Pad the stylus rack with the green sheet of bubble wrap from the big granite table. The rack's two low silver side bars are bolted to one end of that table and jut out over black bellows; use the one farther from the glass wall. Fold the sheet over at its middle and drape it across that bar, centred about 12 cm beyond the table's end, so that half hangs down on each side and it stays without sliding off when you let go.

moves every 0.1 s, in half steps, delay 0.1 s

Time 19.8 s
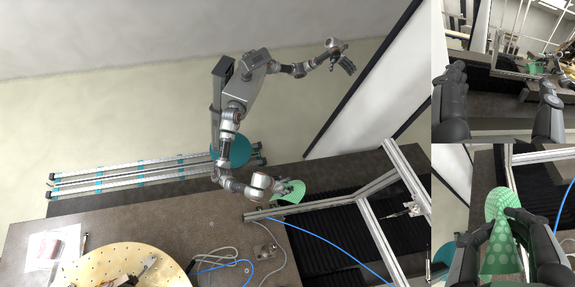C560 R600808359576564508511500401008t500485645i523510646m500511646r477515646e512833385 L700764533505507400402484494126t500576645i523426647m500426647r477426647e670835609

B507505500
hold
hold
hold
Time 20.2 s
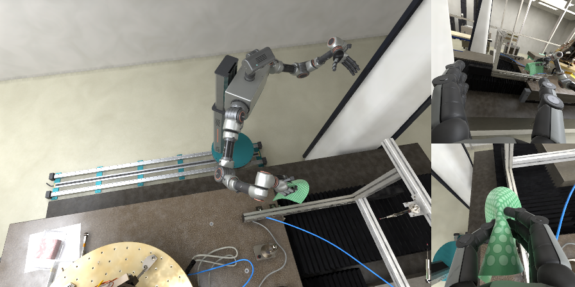C560 R604808359576564508511500401008t500485645i523510646m500511646r477515646e514833386 L703764533505507400402484494126t500576645i523426647m500426647r477426647e672836610

hold
hold
R536510480
R569518458501498498500
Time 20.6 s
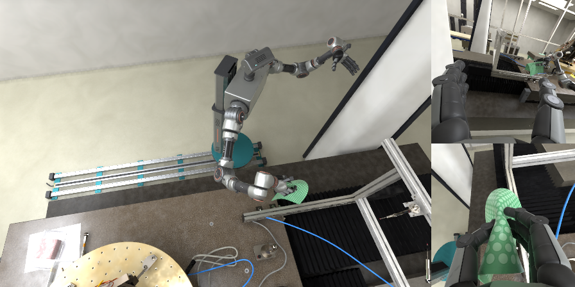C560 R604808359576564508511500401008t500485645i523510646m500511646r477515646e515832385 L703763533505507400401484494126t500576645i523426647m500426647r477426647e672836610

R581524449e566490488
R580526451
R571532459498500499500
R555540470
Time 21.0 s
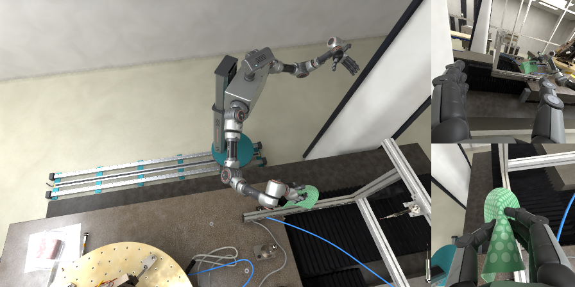C560 R619813350576564510513501401008t500485645i523510646m500511646r477515646e526830383 L703763533505507400401484494126t500576645i523426647m500426647r477426647e672836610

R536556480499500502500
R523566490498500506500
R514572496498502506500
R508574499499502507500e497532513
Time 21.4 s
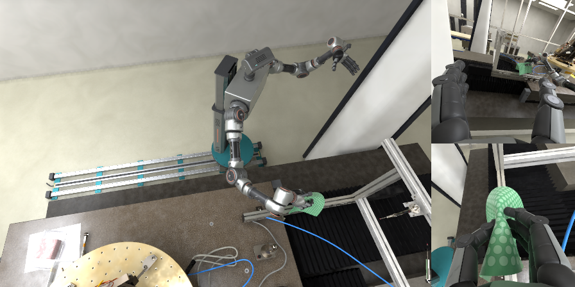C560 R628826345574566510513500401008t500485645i523510646m500511646r477515646e531834384 L703763533505507400401484494126t500576645i523426647m500426647r477426647e672836610

R506570502498500509500
R506566502498500509500
R504558501499500507500
R504554501499500507500
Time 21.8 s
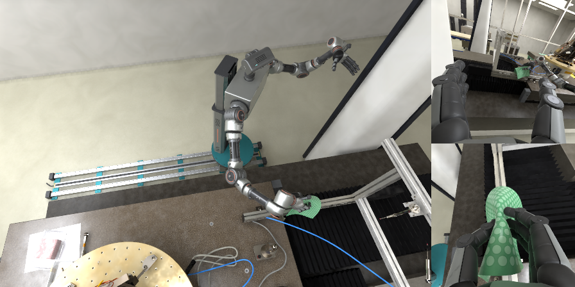C560 R629842345571570509513500401008t500485645i523510646m500511646r477515646e531839386 L703763533505507400401484494126t500576645i523426647m500426647r477426647e672836610

R504550501498500509500
R504546501498502509500
R503526500
R500508500
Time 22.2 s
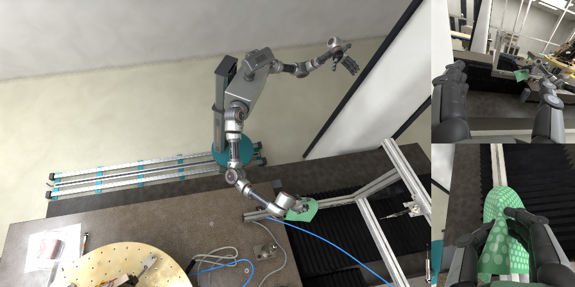C560 R630852345566574508512500401008t500485645i523510646m500511646r477515646e531841387 L703763533505507400401484494126t500576645i523426647m500426647r477426647e672836610

hold
hold
hold
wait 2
R500500500500496503500
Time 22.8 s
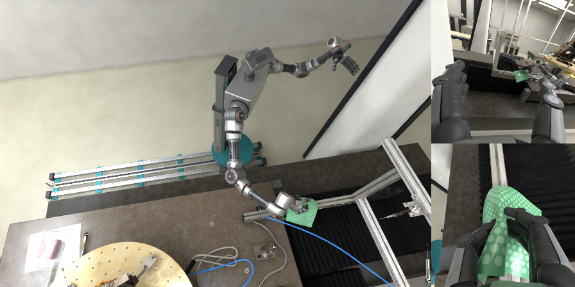C560 R630852345566574508512500401008t500485645i523510646m500511646r477515646e531841387 L703763533505507400401484494126t500576645i523426647m500426647r477426647e672836610

R500502500499496507500t500496501i500504501m500503501r500503501
Rt500488501i500514501m500513501r500510501
R500502500t500481500i500521500m500521500r500517500
R500504500t500482500i500520500m500520500r500516500
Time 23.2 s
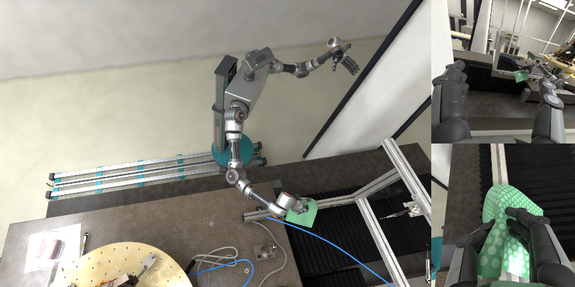C560 R630852345564576509514500401015t500481645i523515647m500515647r477518647e532840387 L703763533505507400401484494126t500576645i523426647m500426647r477426647e672836610

R500506500r500514500
R500506500r500506500
R500504500r500502500
R500506500
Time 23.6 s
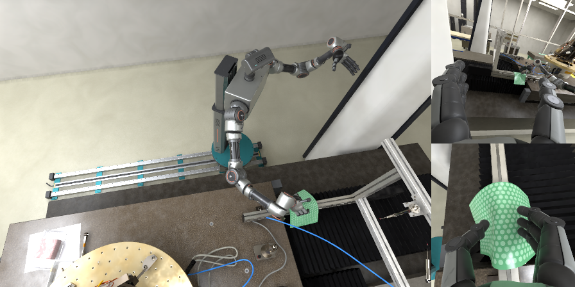C560 R630853345564576509514500401052t500464645i523534647m500534647r477535647e532840387 L703763533505507400401484494126t500576645i523426647m500426647r477426647e672836610

R500508500
R500512500
R500514500
R500520500
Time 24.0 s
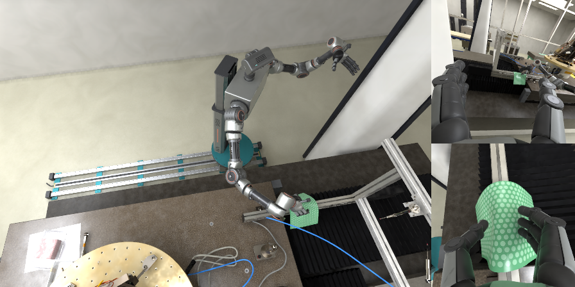C560 R630855345564576509514500401053t500464645i523534647m500534647r477535647e532841387 L703763533505507400401484494126t500576645i523426647m500426647r477426647e672836610

R500526500e502514507
R500528500e504516508
R500526500
R500522500
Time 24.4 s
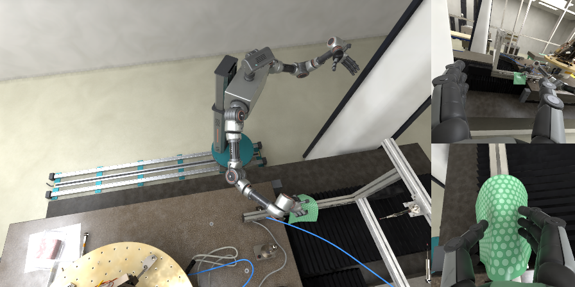C560 R630861345564576509514500401053t500464645i523534647m500534647r477535647e532844389 L703763533505507400401484494126t500576645i523426647m500426647r477426647e672835610

R500518500
R500512500
hold
hold
